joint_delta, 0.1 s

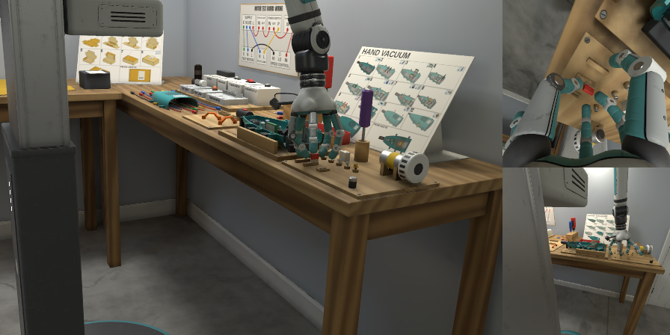R joints 27 52 109 -39 17 29, 477 -267 892, -1 -21 -98, 95 -32 6, 40, tips 0 -22 147, 63 -20 147, 13 18 147, -23 31 151, -110 -36 130. Torso joints 856. Base. Camera -221 -1229 1179, 46 84 -27, 88 -47 4

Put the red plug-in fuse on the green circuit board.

R500504497497499503499t500500500i500500500m500500500r500499499l499500499 B500500500
